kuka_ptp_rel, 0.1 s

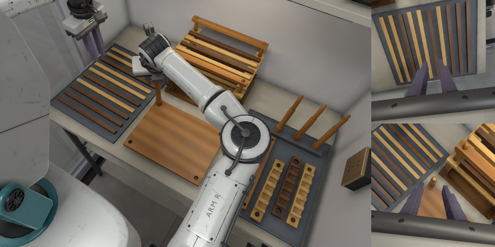R joints 103 3 -97 75 -91 66 -143, 560 105 186, 34 26 -90, 60 -80 0, 45. L joints 107 48 -103 76 -79 93 -65, 540 340 189, 0 0 -100, -100 4 0, 25. Torso joints 340. Base. Camera 112 -236 846, 46 23 -86, 51 -86 4

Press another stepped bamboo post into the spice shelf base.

R: PTP_REL {A1 0.91, A2 3.63, A3 -0.63, A4 3.49, A5 0.29, A6 -0.19, A7 0.82}
L: PTP_REL {A1 0.03, A2 0.08, A3 0.01, A4 0.11, A5 -0.01, A6 0.00, A7 0.03}
